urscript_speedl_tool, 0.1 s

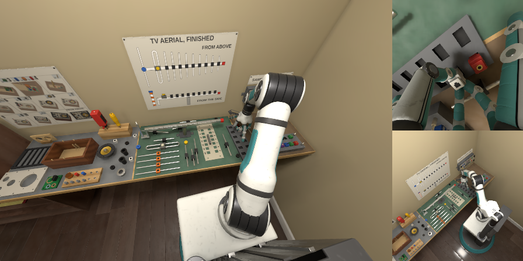R 315 715 619, 0 100 0, 97 0 22, 19, tips 0 -18 145, 106 -34 135, 7 16 145, -7 16 145, -106 -35 135. Base. Camera 758, 0 77 64, 100 0 0

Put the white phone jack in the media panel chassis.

speedl(in_tool([-0.015, 0.016, -0.167, 0.00, 0.00, 0.00]), a=5)
rq_move(228)
set_thumb([0.000, 0.001, -0.012])
set_index([-0.022, 0.008, 0.018])
set_middle([-0.001, 0.000, -0.010])
set_ring([0.000, -0.010, -0.010])
set_little([0.010, 0.003, 0.008])
set_base([0.000, 0.000, 0.00])
